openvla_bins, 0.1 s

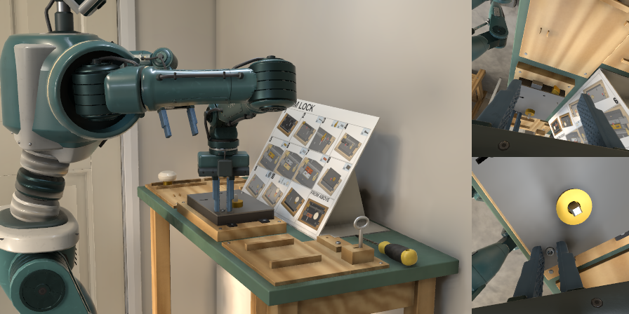R -29 109 1603, -1 98 20, 99 -1 12, 17. L -146 -68 1912, 24 94 -23, 86 -9 51, 69. Base. Camera 477, 0 -98 -20

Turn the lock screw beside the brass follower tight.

128 128 128 128 128 128 39 128 128 128 128 128 128 159 128 128 128
